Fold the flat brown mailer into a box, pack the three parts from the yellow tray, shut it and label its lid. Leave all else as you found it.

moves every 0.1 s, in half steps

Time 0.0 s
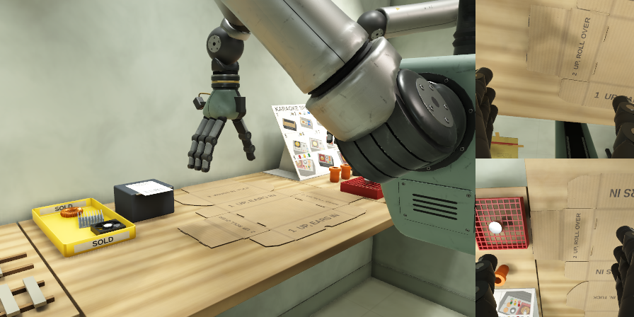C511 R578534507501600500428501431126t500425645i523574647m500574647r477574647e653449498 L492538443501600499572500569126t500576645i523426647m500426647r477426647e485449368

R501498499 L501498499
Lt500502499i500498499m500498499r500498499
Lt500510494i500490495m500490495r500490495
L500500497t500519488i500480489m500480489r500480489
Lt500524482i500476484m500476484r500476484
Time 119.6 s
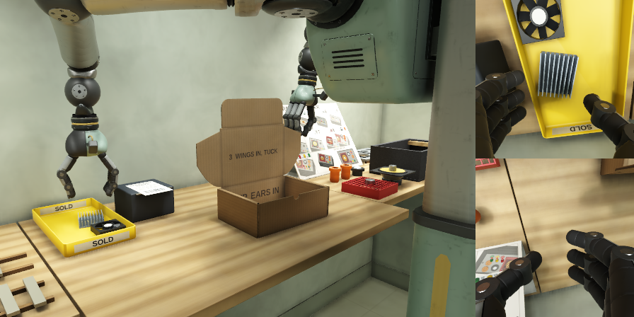C511 R548534544487599491421485440027t500476645i523521646m500521646r477522647e628440550 L409561461500600500412500453065t500542645i523459647m500459646r477460647e434462397

hold
hold
L499492499500536500500t500504500i500497500m500497500r500496500
L496486496500570500500t500507500i500493500m500494500r500493500
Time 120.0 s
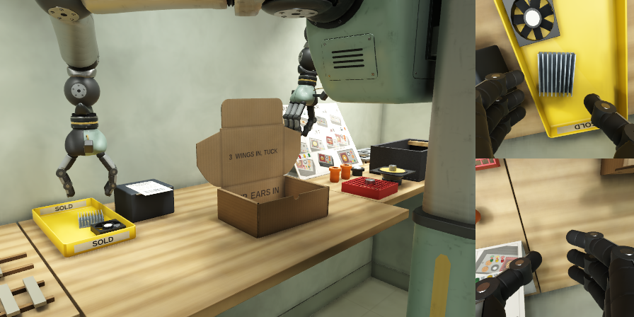C511 R548534544487599491421485440027t500476645i523521646m500521646r477522647e628440550 L408560461500600500405500469068t500543645i523458647m500458646r477458647e434461397

L495486494500584500500t500508500i500493500m500493500r500492500
L495490494500584500500
L493492495500584500500e500484508
L493494495500584500500e501482510
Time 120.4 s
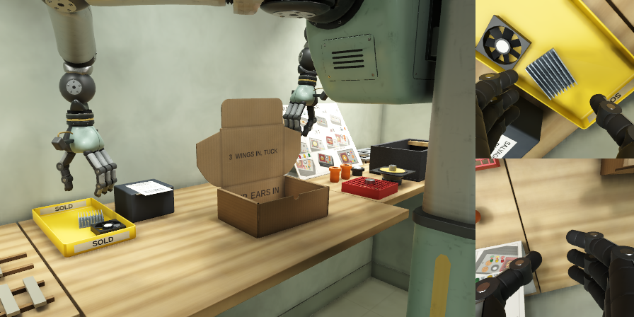C511 R548534544487599491421485440027t500476645i523521646m500521646r477522647e628440550 L407558461500600500405500531080t500549645i523452647m500452646r477452647e434458397

L493498495499586501500i500499500e501484513
L492504494499586501500e499490511
L490508495501584501500e501492510
L492514494500578500500
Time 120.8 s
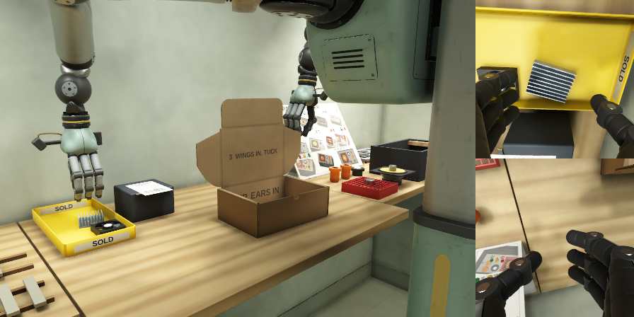C511 R548534544487599491421485440027t500476645i523521646m500521646r477522647e628440550 L405560460500600500442500582080t500550645i523452647m500452646r477452647e434455399

L495508494500550500500
L499502499
hold
hold
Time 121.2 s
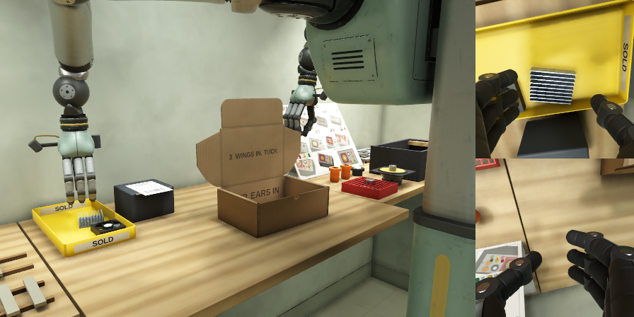C511 R548534544487599491421485440027t500476645i523521646m500521646r477522647e628440550 L404561459500600500455500589080t500550645i523452647m500452646r477452647e434455399

L506492500500466500500t500498500i500502500m500502500r500502500
L508486500500432500500t500495500i500505500m500506500r500505500
L510486502500416500500
L508490500500418500500i500505500m500505500r500505500
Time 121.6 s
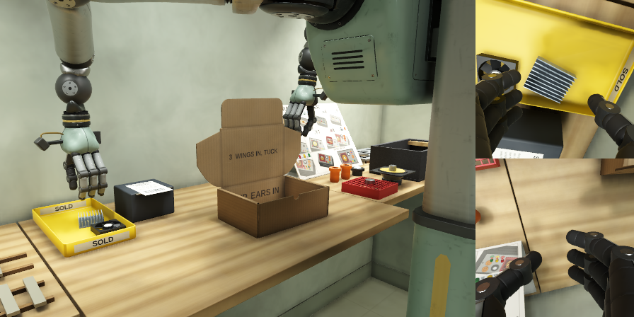C511 R548534544487599491421485440027t500476645i523521646m500521646r477522647e628440550 L405559460500600500419500558072t500546645i523456647m500457646r477456647e434456398

L510492502500416500500i500504500m500503500r500504500
L510494502500418500500t500498500
L511498503501418499500t500497500e498506504
L511504503501418499500t500497500i500502500m500502500r500502500
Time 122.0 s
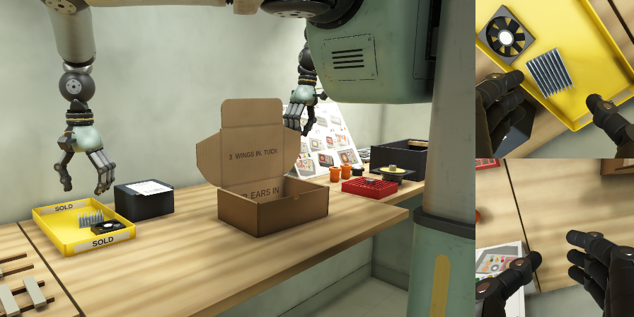C511 R548534544487599491421485440027t500476645i523521646m500521646r477522647e628440550 L407558461500600500400500508068t500545645i523459647m500459646r477459647e434458397

L511510503500418500500t500491500i500505500m500506500r500505500
L511514503500422500500t500499500i500501500m500501500r500501500
L508508503500452500500
L504502499t500502500i500498500r500498500
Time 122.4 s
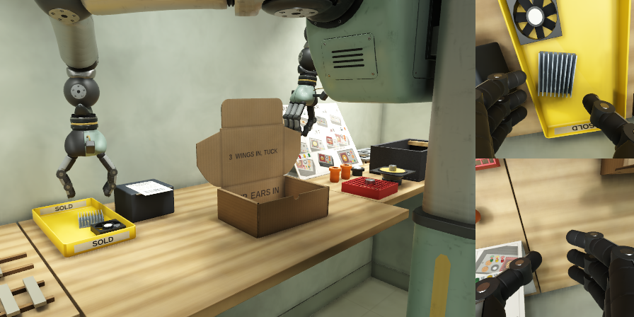C511 R548534544487599491421485440027t500476645i523521646m500521646r477522647e628440550 L409561462500600500410500457063t500541645i523461647m500461646r477461647e434462397

hold
hold
L500492497500534500500t500502500i500498500m500498500r500498500
L496486496500570500500t500505500i500495500m500495500r500495500
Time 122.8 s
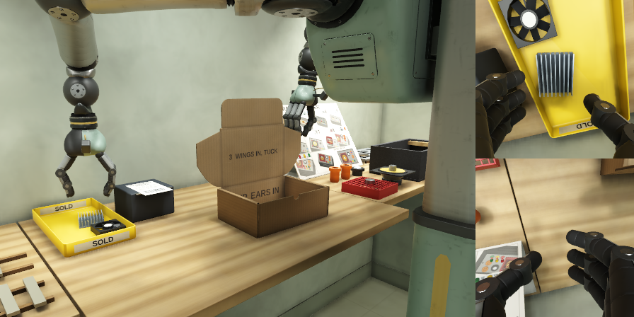C511 R548534544487599491421485440027t500476645i523521646m500521646r477522647e628440550 L408560461500600500404500473065t500542645i523459647m500460646r477459647e434461397

L494486497500584500500t500508500i500492500m500491500r500492500
L495488494500584500500
L495492494501582501500e501480504
L495496494500584503500
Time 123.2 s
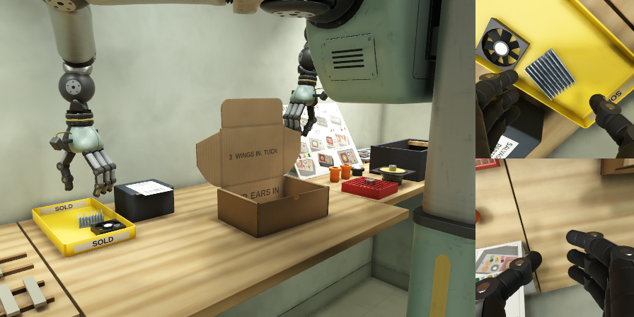C511 R548534544487599491421485440027t500476645i523521646m500521646r477522647e628440550 L407558460500600500406500535080t500549645i523452647m500452646r477452647e434458397

L493498495499586501500
L492502494500584500500
L489510494500584500500
L490514492500578500500
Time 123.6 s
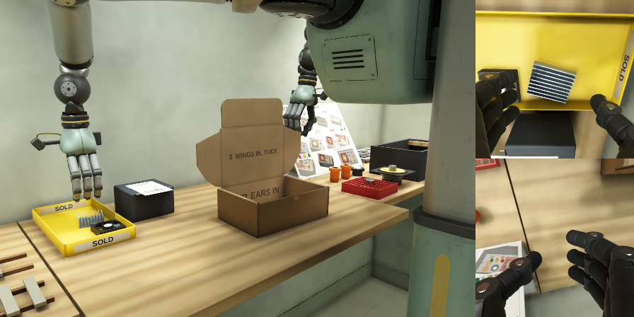C511 R548534544487599491421485440027t500476645i523521646m500521646r477522647e628440550 L404560459501600500445500583080t500549645i523452647m500451646r477452647e434456398

L496508496499550501500
hold
hold
hold
hold
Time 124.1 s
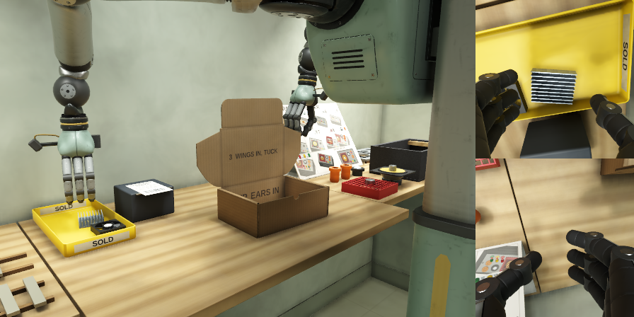C511 R548534544487599491421485440027t500476645i523521646m500521646r477522647e628440550 L404561459500600500457500590080t500549645i523452647m500451646r477452647e434455399

L506494500501464499500t500497500i500502500m500502500r500502500
L507488502501430499500t500495500i500505500m500506500r500505500
L508486500500414500500e499506499
L510488502500416500500i500501500m500502500r500501500e500504503
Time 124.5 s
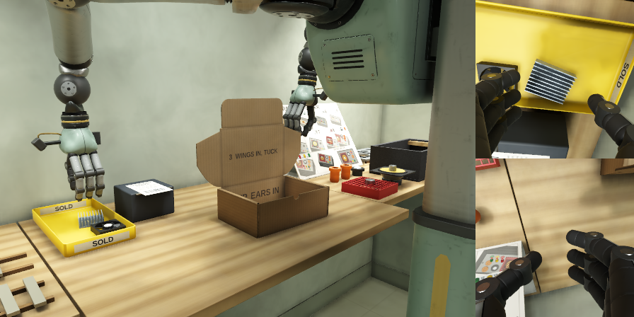C511 R548534544487599491421485440027t500476645i523521646m500521646r477522647e628440550 L405559460500600500425500566073t500546645i523455647m500456646r477455647e434456398

L510492502500414500500t500486499i500506500m500506500r500506500e500510503
L510496502500416500500t500501500i500502500m500501500r500502500e500514503
L511500503500416500500t500497500i500503500m500503500r500503500e500514506
L511502503500416500500t500504500i500499500m500499500r500499500e498514507
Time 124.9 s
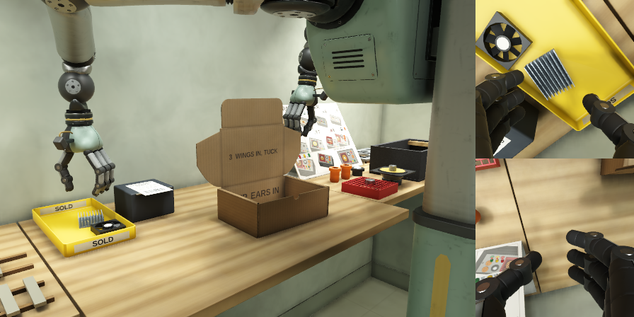C511 R548534544487599491421485440027t500476645i523521646m500521646r477522647e628440550 L406558460500600500401500516065t500541645i523458647m500458646r477458647e434458397

L513510502500414500500e501516507
L513514502501420499500
L508510503501450499500
Lt500501500
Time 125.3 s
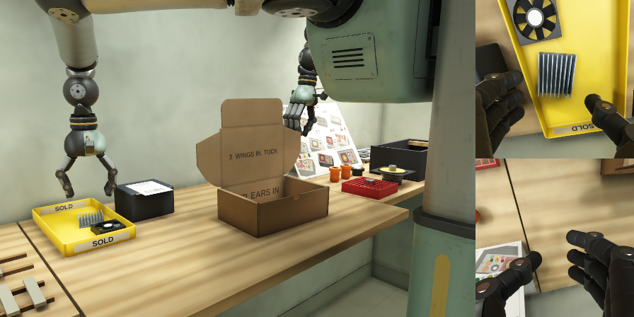C511 R548534544487599491421485440027t500476645i523521646m500521646r477522647e628440550 L409561461500600500410500456068t500543645i523458647m500458646r477458647e434462397

hold
hold
L499492496500536503500t500504500i500497500m500497500r500497500
L496486496500570503500t500507500i500494500m500494500r500494500
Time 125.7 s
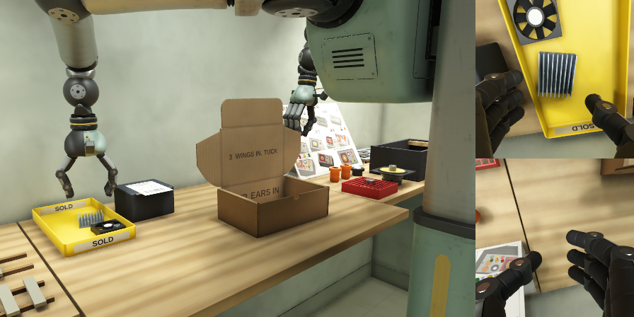C511 R548534544487599491421485440027t500476645i523521646m500521646r477522647e628440550 L408561461500600500407500464069t500544645i523457647m500457646r477457647e434461397

L496484496500582500500t500506500
L496488496500584500500
L493492495500584500500
L493496495499582501500e501484513
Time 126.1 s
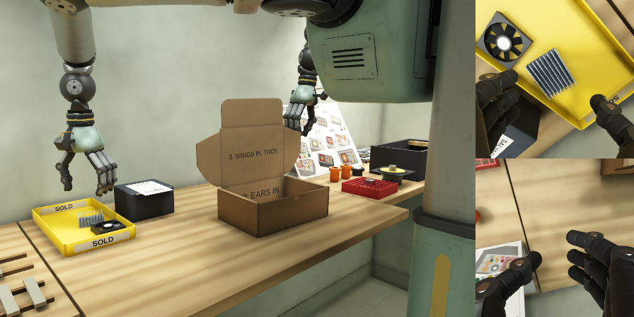C511 R548534544487599491421485440027t500476645i523521646m500521646r477522647e628440550 L407558460500600500403500526079t500549645i523452647m500452646r477452647e434458397

L492498497499582501500e501482516
L493504495500584500500
L493510495500584500500
L492512494500578500500
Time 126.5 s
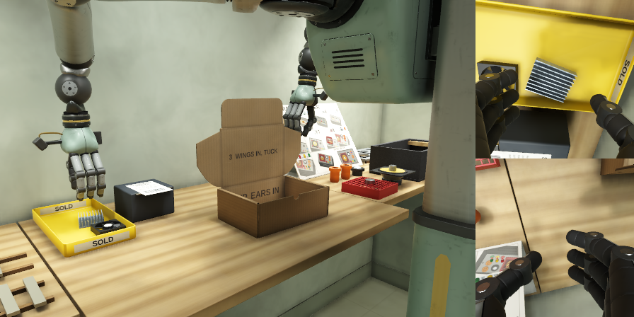C511 R548534544487599491421485440027t500476645i523521646m500521646r477522647e628440550 L405560460501600500437500578080t500550645i523452647m500452646r477452647e434456399

L494508497501548501500
L499502499501518501500
hold
L503498497
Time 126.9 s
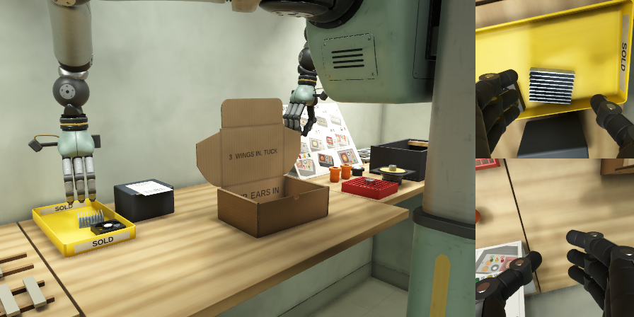C511 R548534544487599491421485440027t500476645i523521646m500521646r477522647e628440550 L404561460500600501456500590080t500550645i523452647m500452646r477452647e434455399

L503498497500494500500t500497500i500502500m500502500r500502500
L506492500500464500500t500496500i500501500r500501500
L508488500500434500500t500491500i500504500m500504500r500504500
L510486502500420500500t500501500i500501500m500501500r500501500
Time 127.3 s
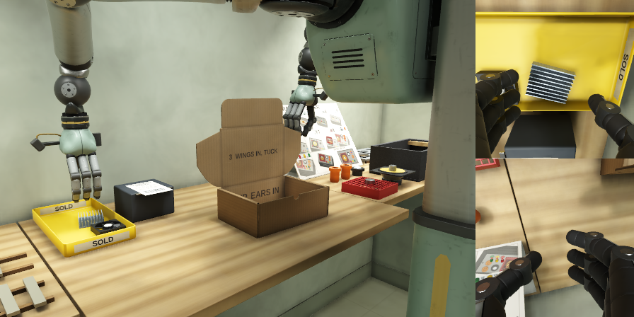C511 R548534544487599491421485440027t500476645i523521646m500521646r477522647e628440550 L405560460500600500434500575074t500546645i523454647m500454646r477454647e434456398

L510488502500418500500t500495500i500503500m500504500r500503500
L510492502500418500500t500502500i500501500m500500501r500501500e498506504
L510496502501416499500e500506503
L510500502501416499500m500499500
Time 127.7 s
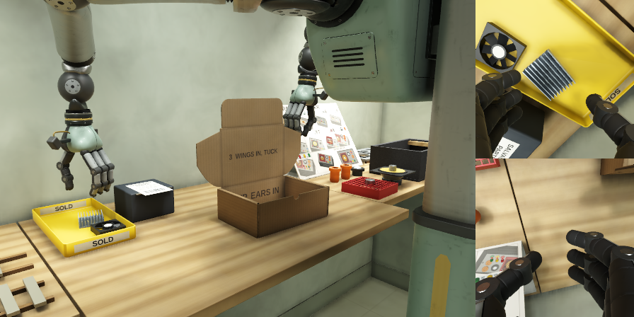C511 R548534544487599491421485440027t500476645i523521646m500521646r477522647e628440550 L406558460500600500403500524072t500545645i523455647m500455647r477455647e434458397

L513504502500418500500
L514508503500418500500
L513512502500424500500
L508510500500450500500
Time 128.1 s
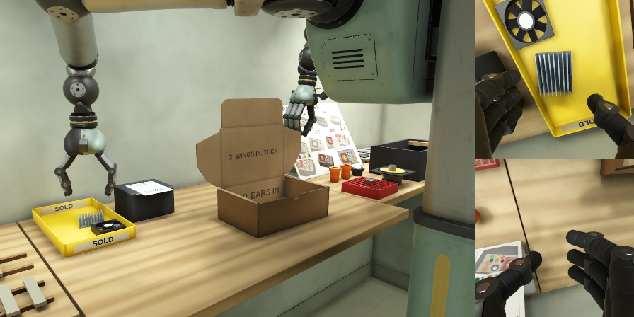C511 R548534544487599491421485440027t500476645i523521646m500521646r477522647e628440550 L409560461500600500406500465073t500546645i523455647m500455647r477455647e434462397

hold
hold
hold
L499492496500534500500t500504500i500497500m500497500r500497500
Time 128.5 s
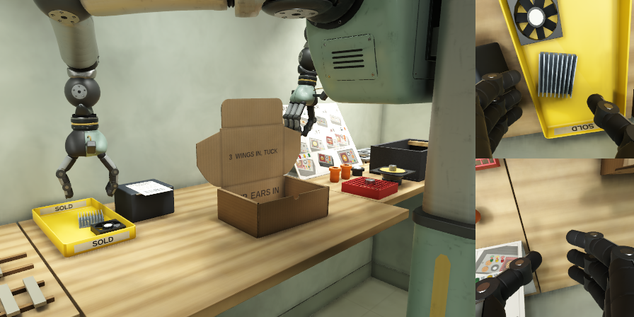C511 R548534544487599491421485440027t500476645i523521646m500521646r477522647e628440550 L409561461500600500410500457073t500546645i523455647m500455646r477455647e434462397

L496486496500568500500i500496500m500496500r500496500
L493486495500582500500e500478508
L494488497500584500500
L494492497500582500500
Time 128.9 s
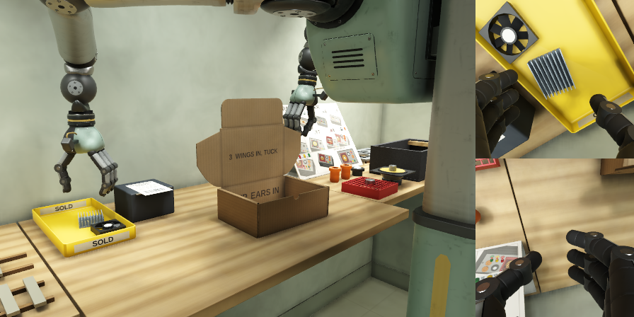C511 R548534544487599491421485440027t500476645i523521646m500521646r477522647e628440550 L407559461500600500400500504080t500549645i523452647m500452647r477452647e434458397

L495496494500584500500
L492500494499584501500
L492502494499582501500
L490508495500582500500
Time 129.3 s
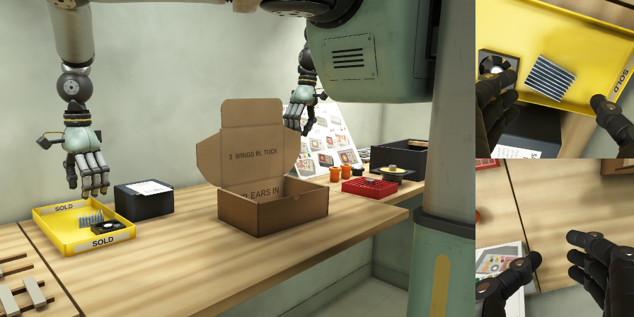C511 R548534544487599491421485440027t500476645i523521646m500521646r477522647e628440550 L406559460500600500421500561080t500549645i523452647m500452647r477452647e434456398

L492512494500576500500
L496508496501548501500e502492511
Le502494509
L501498499
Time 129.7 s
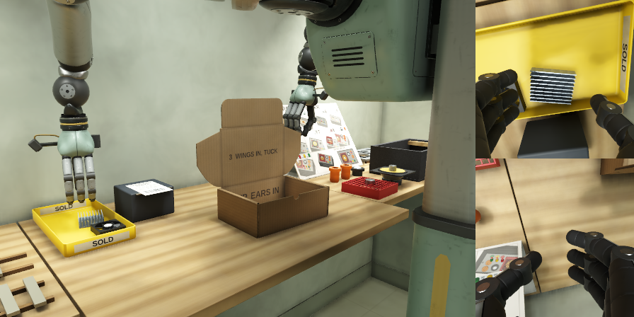C511 R548534544487599491421485440027t500476645i523521646m500521646r477522647e628440550 L404561459500600500455500589080t500549645i523452647m500452647r477452647e434455399

hold
hold
hold
L506492500500466500500t500495500i500504500m500504500r500504500
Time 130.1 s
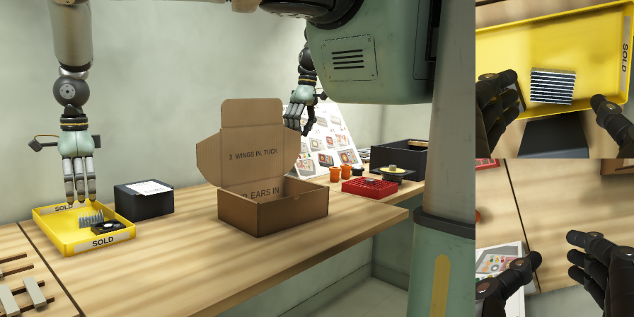C511 R548534544487599491421485440027t500476645i523521646m500521646r477522647e628440550 L404561459500600500455500589080t500549645i523452647m500452647r477452647e434455399

L510488502500430500500t500494500i500505500m500505500r500505500
L510488502500416500500i500505500m500505500r500505500
L508490500500416500500t500497500i500505500m500505500r500505500
L510490502501418499500i500504500m500504500r500504500
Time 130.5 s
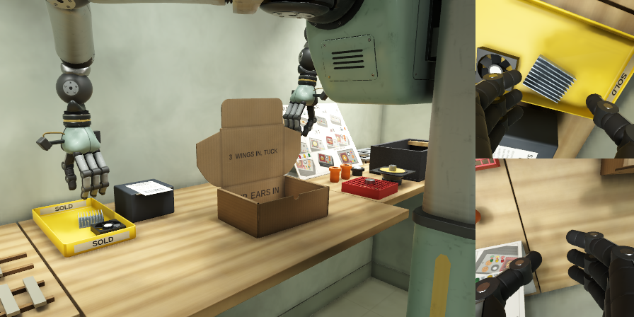C511 R548534544487599491421485440027t500476645i523521646m500521646r477522647e628440550 L405559460500600500418500558071t500545645i523456647m500456646r477456647e434457397

L510494502501416499500t500498500
L511500503500414500500t500494500i500502500m500503500r500502500
L513504505500416500500t500499500i500501500m500501500r500501500e501508510
L514510503501418499500t500499500
